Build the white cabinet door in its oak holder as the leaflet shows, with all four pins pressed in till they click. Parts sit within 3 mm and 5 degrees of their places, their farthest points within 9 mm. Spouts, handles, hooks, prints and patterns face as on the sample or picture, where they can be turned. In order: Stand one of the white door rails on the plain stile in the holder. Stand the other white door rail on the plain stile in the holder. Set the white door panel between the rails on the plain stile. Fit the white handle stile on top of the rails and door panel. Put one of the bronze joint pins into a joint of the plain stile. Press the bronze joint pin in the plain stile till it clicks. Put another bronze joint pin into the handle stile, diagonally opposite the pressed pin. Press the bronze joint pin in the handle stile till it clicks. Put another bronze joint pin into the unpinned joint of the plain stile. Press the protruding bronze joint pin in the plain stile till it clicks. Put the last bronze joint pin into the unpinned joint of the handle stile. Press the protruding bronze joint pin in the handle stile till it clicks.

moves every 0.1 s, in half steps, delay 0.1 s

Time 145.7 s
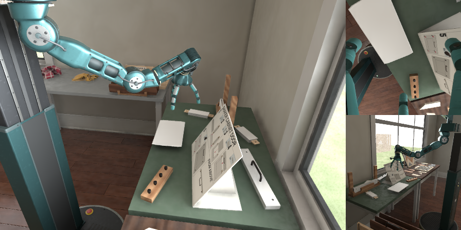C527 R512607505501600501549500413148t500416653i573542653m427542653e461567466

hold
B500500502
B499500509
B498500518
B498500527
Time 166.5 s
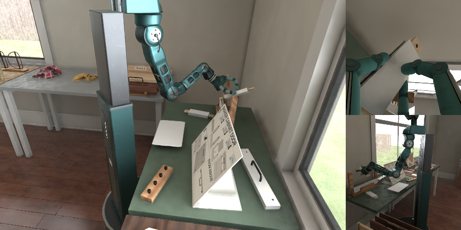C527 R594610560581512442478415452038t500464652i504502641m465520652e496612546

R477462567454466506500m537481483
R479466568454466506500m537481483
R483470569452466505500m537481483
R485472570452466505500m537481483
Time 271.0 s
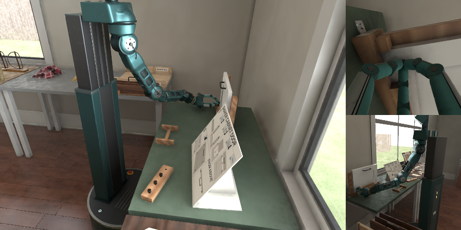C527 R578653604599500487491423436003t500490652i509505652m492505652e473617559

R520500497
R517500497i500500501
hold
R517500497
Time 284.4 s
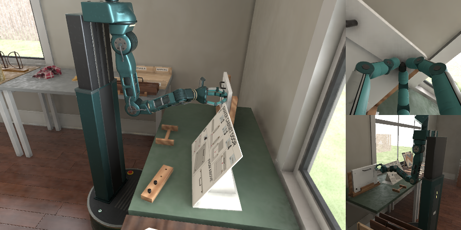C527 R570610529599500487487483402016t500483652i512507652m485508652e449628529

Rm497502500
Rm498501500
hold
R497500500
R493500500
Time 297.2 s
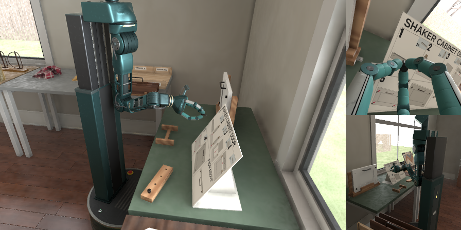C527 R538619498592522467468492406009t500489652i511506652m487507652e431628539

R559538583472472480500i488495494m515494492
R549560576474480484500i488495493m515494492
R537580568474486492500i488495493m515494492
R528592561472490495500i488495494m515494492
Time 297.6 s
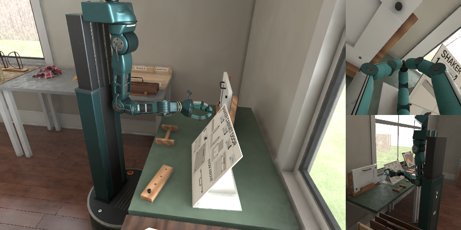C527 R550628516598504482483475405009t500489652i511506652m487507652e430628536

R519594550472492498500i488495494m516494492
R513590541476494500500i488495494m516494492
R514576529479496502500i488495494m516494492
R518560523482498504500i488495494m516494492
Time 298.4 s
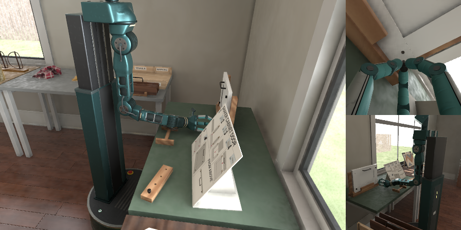C527 R561654529599500487489450414009t500489652i511506652m487507652e437629531

R511500498i491497496m512497495
Ri491497496m512497495
Ri491497496m512497494
R500500500i491497496m512497494
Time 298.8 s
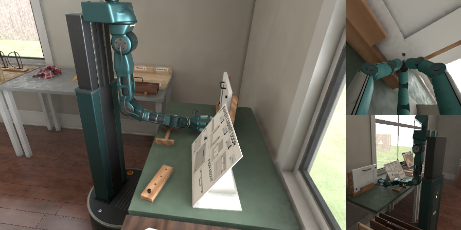C527 R563654529599500487489450414010t500489652i511507652m487508653e441629531

Ri491497496m512497494
R506498502i491497496m512497495
R509496504i491497496m512497495
R509496504i491497496m512497495
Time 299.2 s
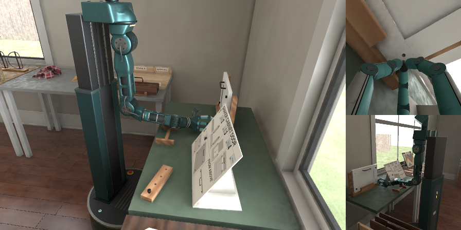C527 R564654529599500487489450414010t500489652i511507652m487507652e441629531

R509498504i491497496m512497494
R509498504i491497496m512497494
R510498503i491497496m512497494
R510498500i491497496m512497495
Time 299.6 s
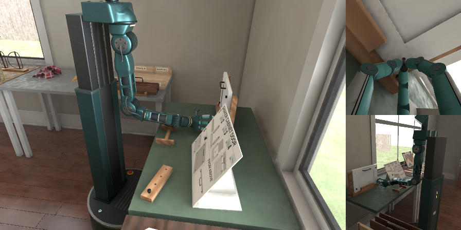C527 R566653530599500487489450414010t500489652i511507652m487507652e443629530

R508500499i491497496m512497495
R508500499i491497496m512497495
R507500500i491497496m513497494
R507500500i490497496m513497494
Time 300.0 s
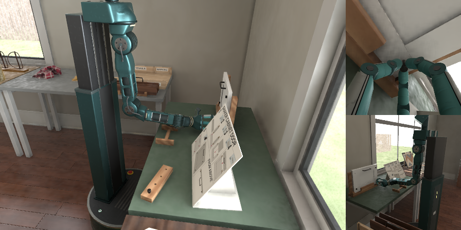C527 R568653530599500487489450414010t500489652i511507652m487508652e445629530

R508500499i490497495m513497494
R510500500i490497495m513497494
R510500500i490497495m513497494
Ri491497496m513497494
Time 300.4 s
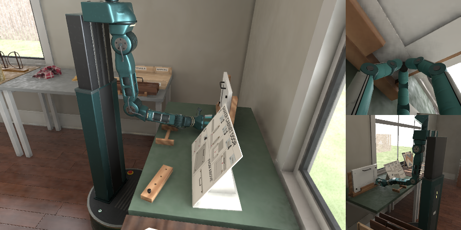C527 R569653529599500487489450414010t500489652i511506652m487508652e446629530

Ri491497496m513497494
Ri491497496m513498494
Ri490497495m513498494
Rt500504498i495498498m507499497
Rt500501500i499500500m501500500
Rt500499500i501500500m499500500
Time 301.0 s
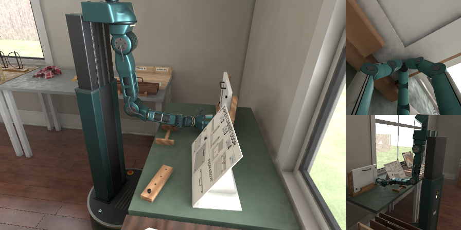C527 R570653529599500487489450414010t500488652i511507652m487508652e447629530

Rt500499500i501501500m499501500
R501500498t500498499i502501499m498501499
Rt500498500i502501500m498501500
Rt500492500i506504500m494503500
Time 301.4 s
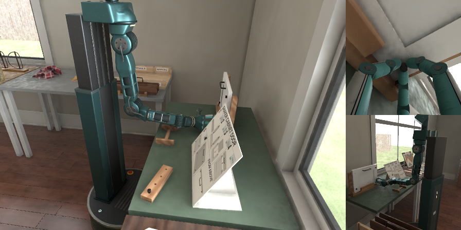C527 R570653529599500487489450414015t500486652i513508652m485509652e447629530

Rm496502500
Rm498501500
hold
R497500500
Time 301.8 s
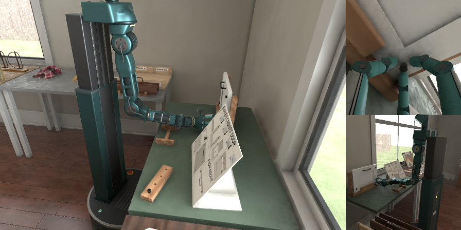C527 R570653529599500487489450414027t500479653i519511652m481511652e447629530

R494500501
R489500502
R482500502
R477500501
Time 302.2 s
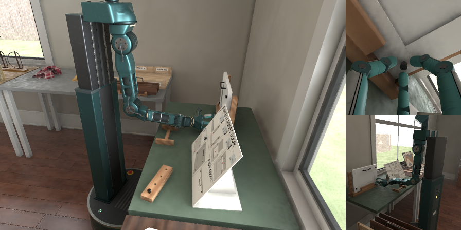C527 R568653530599500487489450414027t500478653i519511652m481511652e446629530

R478502499
R484500498
R493500500
hold
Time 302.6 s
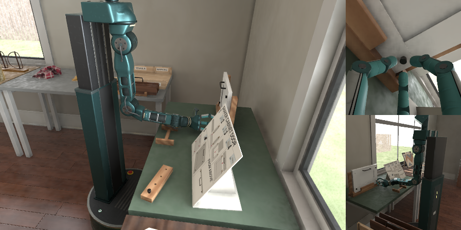C527 R564654529599500487489450414027t500478653i519511652m481511652e442629530

hold
Rt500505500i496498500m504498500
R503500500
R506500499t500505500i496498500m504498500
Rt500505500i496498500m504497500
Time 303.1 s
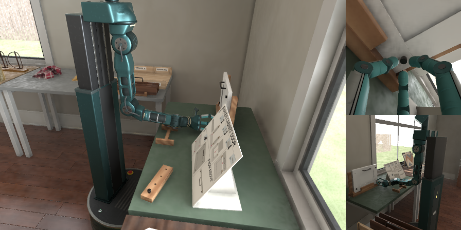C527 R565654530599500487489450414020t500483653i516509652m484509652e442629530

R503500500t500505500i496498500m504497500
R503500500t500505500i496498500m505497500
R506500499i496498500m504497500
R506500499t500502499i498499499m503498499
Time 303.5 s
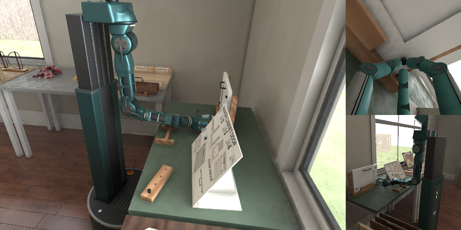C527 R565654529599500487489450414010t500488653i512507652m488507653e443629530

R506500499t500508496i490494495m510494494
Rt500502499i498499499m502499499
R506498499t500505498i494497497m506497497
R508498499t500501500i499499500m502499500
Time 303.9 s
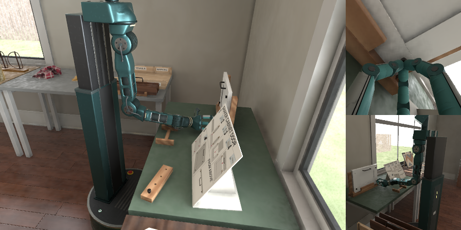C527 R566654529599500487489450414000t500492651i508504651m493504651e444629530

R511500498m502499499
R511500498t500498501i501501502m498501501
R513500499
R513500499
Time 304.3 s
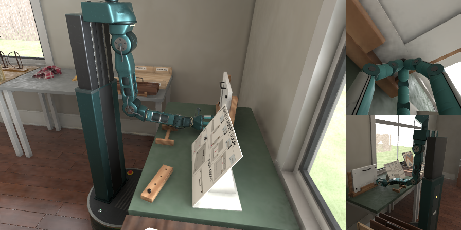C527 R568653529599500487489450414002t500491652i508505652m492505652e446629530

R513500499
R517500497
R517500497
Rt500499501
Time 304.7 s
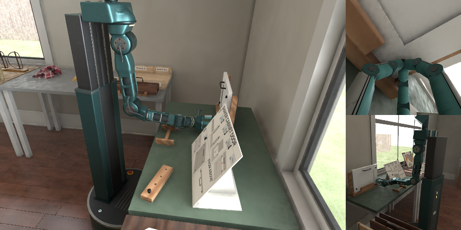C527 R569653529599500487489450414003t500491652i508505652m492505652e447629530

Ri501501502m500500501
Rt500498501
R514500498t500495501i504503502m496502501
R506500499t500488501i510506502m490506501
R492500501t500481500i517510501m484509500
R470500504t500483499i518510500
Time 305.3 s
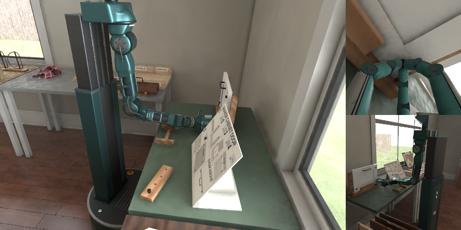C527 R569653529599500487489450414010t500486653i510506652m488507653e446629530

R450496504t500494499i507504499m494503500
R445480498497496498500t500501500i500500499
R448462490492492497500
R450446474486486500500t500502500i498499500
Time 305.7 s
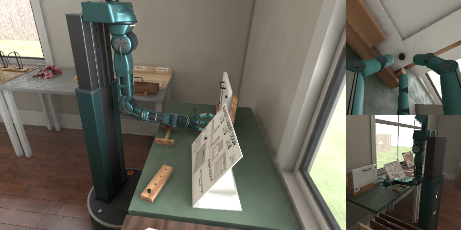C527 R559650529599499489490449415037t500473652i523514652m477513653e435628532

R449436461478484504500
R444440448471484509500
R436452438467488516500
R429470423461492524500
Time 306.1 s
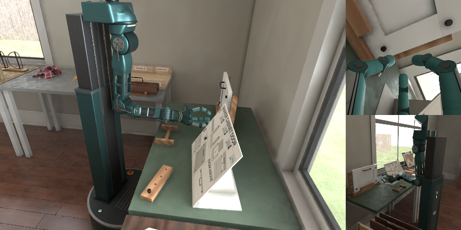C527 R549639522600502500501437423035t500474652i522513652m478513653e431628535

R425490412456496530500
R429508406455496532500
R437520399455496532500
R451530392456492530500
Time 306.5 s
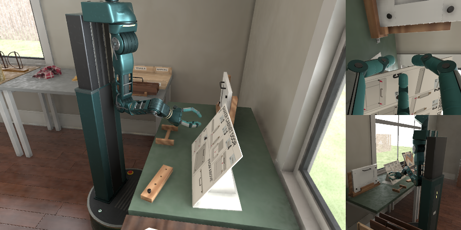C527 R533637505597523501520418446035t500474652i522513652m478513653e434628538

R464536389456488528500
R472534384454482526500
R473530383454478526500
R469524385459478527500
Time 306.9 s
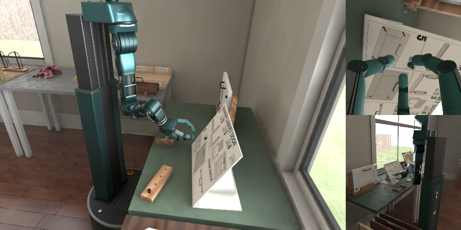C527 R523644481591542499541412477035t500474652i522513652m478513653e443629528

R462518385462480529500
R453512386465484532500
R449510388469484537500
R444508392474486540500
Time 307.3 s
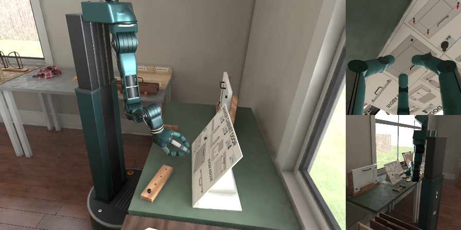C527 R514649457580560498560420508035t500474652i522513652m478513653e451626513

R442506395479486544500
R439502396484486550500
R437496399489488554500
R437490409493488554500
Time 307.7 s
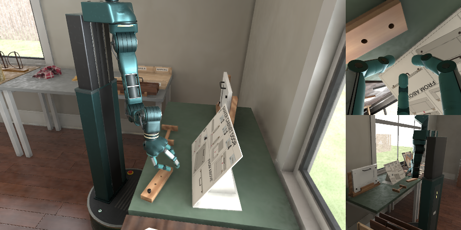C527 R501651434558581495579445526035t500474652i522513652m478513653e457620497

R442484420496490554500
R449480434500490549500
R458482448503492544500
R466488461502494538500
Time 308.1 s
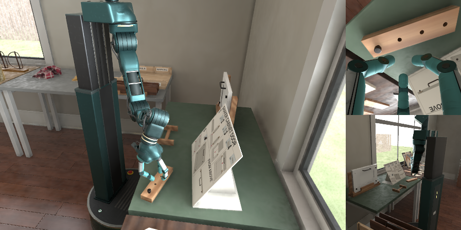C527 R487648417524597497592478534035t500474652i522513652m478513653e463610482

R474496472501494530500
R484514484502496518500
R491530491502498511500
R495530497
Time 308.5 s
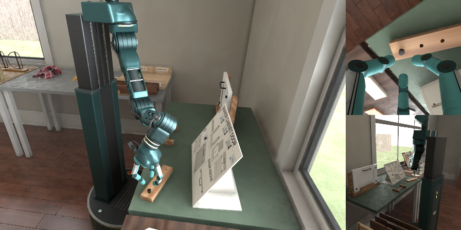C527 R480648411503600500593498537035t500474652i522513652m478513653e467604476

R498522499499500502500
R500514500
R502504501
hold
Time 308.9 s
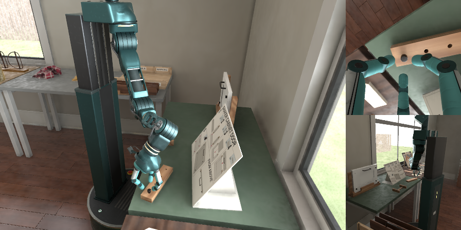C527 R479653410500600500593500538035t500474652i522513652m478513653e467604476

hold
R500508500
R500518500
R499526502
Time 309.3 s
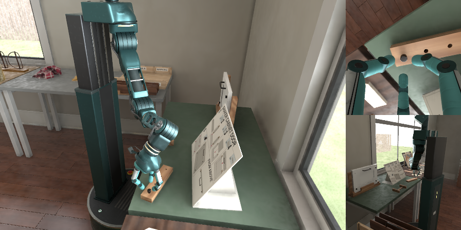C527 R479654411500600500593500538035t500474652i522513652m478513653e467604476

R500530500
R500526500
R498518499
hold
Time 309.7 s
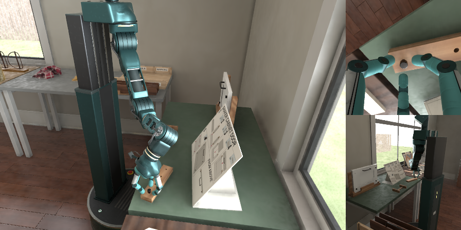C527 R479660411500600500593500538035t500474652i522513652m478513653e467605477

R500504500
hold
hold
Rt500502500i498499500m503498500
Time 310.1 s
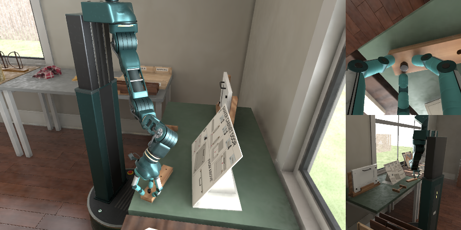C527 R479661411500600500593500538035t500474652i522513652m478513653e467605477

Rt500504500i496498500m505497500
Rt500504500i496498500
Rt500504500i496498500m505497500
Rt500504500i496498500m505497500
Rt500504500i496498500m505497500
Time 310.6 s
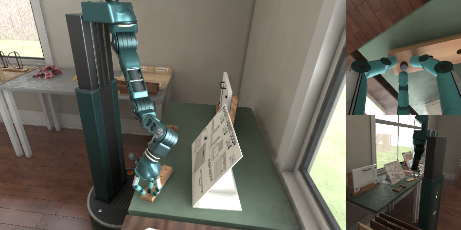C527 R479661411500600500593500538024t500479652i518510652m483510653e467605477

Rt500504500i496498500m505497500
Rt500504500i496498500m505497500
Rt500504500i496498500m505497500
Rt500504500i498499500m501499499
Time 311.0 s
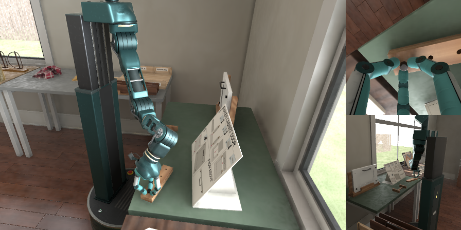C527 R479661410500600500593500538014t500484652i514508653m488507653e467605477

R499500502t500501500m502499499
Rt500503498i493496496m508496496
Rt500507496i488493493m513493493
Rt500510495i485491491m516491491
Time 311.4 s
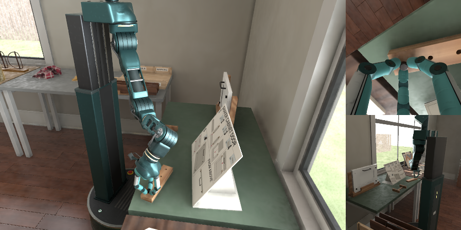C527 R479661411500600500593500538012t500486652i513508653m489506653e467605477

hold
hold
R500488500
R500476500
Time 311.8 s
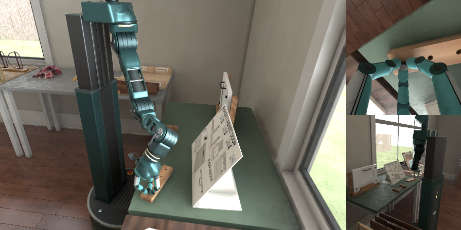C527 R479661411500600500593500538010t500487652i513507652m491505653e467605477

R502464501
R505458503498500499500
R517462514495498497500
R528474530493496495500
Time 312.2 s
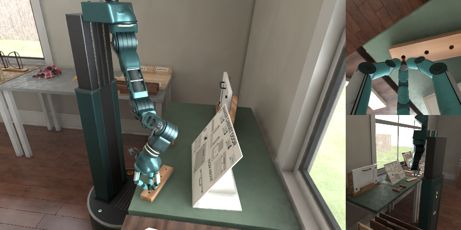C527 R480654411500600499593500538010t500487652i513507652m491505653e467605477

R543486547487494494500
R554494563484492491500
R559500576484490488500
R561502587483490486500
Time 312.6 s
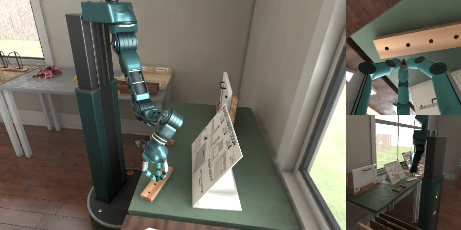C527 R489650420506599491591499542010t500487652i513507652m491505653e468612487

R559500593482488484500
R555496595482488484500
R551492597483486483500
R548490598483486483500
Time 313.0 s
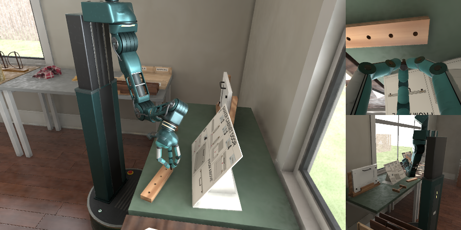C527 R502650439517596478587496550010t500487652i513507652m491505653e466621505

R546486598484484481500
R544482597486484482500
R544478597486482482500
R545478596487482481500
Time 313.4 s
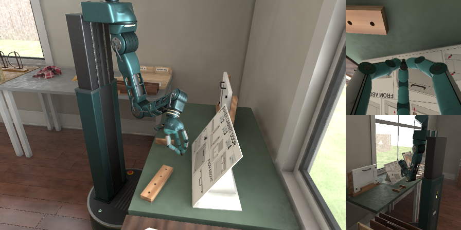C527 R514646463534588467579492561010t500487652i513507652m491505653e457627522

R545476596487482481500
R544474597488482479500
R542474596488480479500
R543474594489480480500
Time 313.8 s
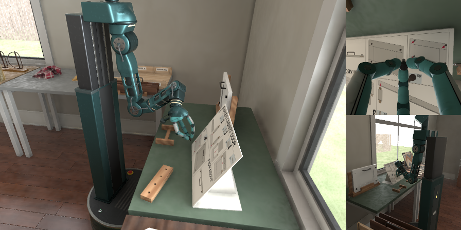C527 R524640484551578464568488572010t500487652i513507652m491505653e451628529

R545474596491482479500
R545476596491482479500m514493492
R545478596492484480500
R545478596494486481500
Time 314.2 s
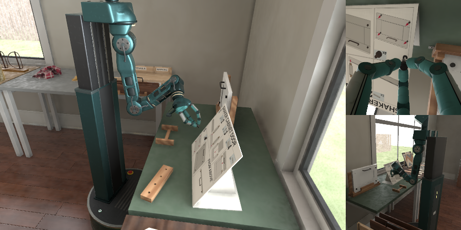C527 R533635502565568465558486581010t500487652i513507652m491505653e450628531

R544478597494486481500
R544480597493488483500
R543482599493490483500
R541482598494492481500
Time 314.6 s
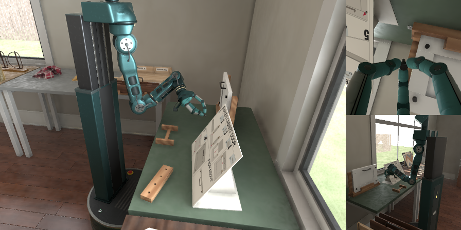C527 R543630523577556468548483586010t500487652i513507652m491505653e454628535

R540480599494492481500
R537480600493492483500
R533478602491494481500
R532478601492494480500
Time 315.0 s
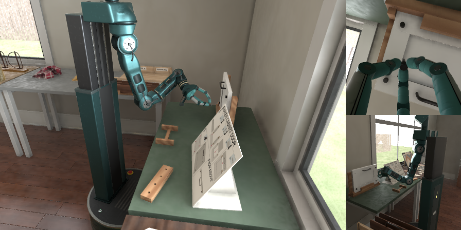C527 R552625545585543470541483590010t500487652i513507652m491505653e461625544

R528476603494492481500
R525476603494490481500
R520476603493490478500
R518476603493490478500
